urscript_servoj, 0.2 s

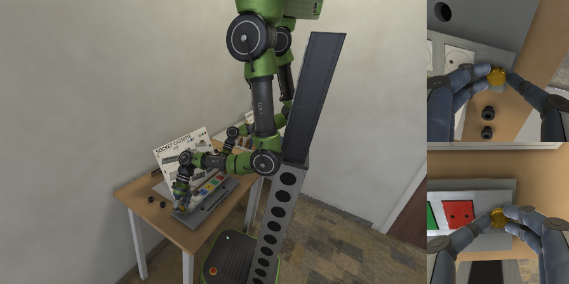R joints -24 -32 103 39 -57 103, 220 -100 867, -1 -4 -100, -11 -99 4, 15, tips 0 -17 144, 12 15 145, -12 15 146. L joints -4 -23 98 -39 -80 -79, 291 269 868, 0 -3 -100, 3 100 -3, 21, tips 0 19 144, 12 -18 146, -12 -19 146. Torso joints 834. Base. Camera -80 851 1568, 34 -82 -46, -91 -41 6
servoj([-0.4158, -0.5542, 1.7998, 0.6831, -0.9997, 1.7959]) # right
rq_move(225) # right
set_thumb([0.000, -0.017, 0.144]) # right
set_index([0.012, 0.015, 0.145]) # right
set_middle([-0.012, 0.015, 0.146]) # right
servoj([-0.0725, -0.4016, 1.7162, -0.6769, -1.3967, -1.3738]) # left
rq_move(213) # left
set_thumb([0.000, 0.019, 0.144]) # left
set_index([0.012, -0.018, 0.146]) # left
set_middle([-0.012, -0.019, 0.146]) # left
set_torso([0.834])
set_base([0.000, 0.000, 0.0000])

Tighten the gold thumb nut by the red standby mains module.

servoj([-0.5442, -0.6042, 1.8233, 0.4925, -0.6771, 2.3416]) # right
rq_move(255) # right
set_thumb([0.000, -0.002, 0.138]) # right
set_index([0.012, 0.005, 0.142]) # right
set_middle([-0.012, 0.004, 0.141]) # right
servoj([-0.0401, -0.3349, 1.6720, -0.5902, -1.6549, -1.0724]) # left
rq_move(212) # left
set_thumb([0.000, 0.020, 0.144]) # left
set_index([0.012, -0.017, 0.145]) # left
set_base([0.000, 0.000, -0.0001])
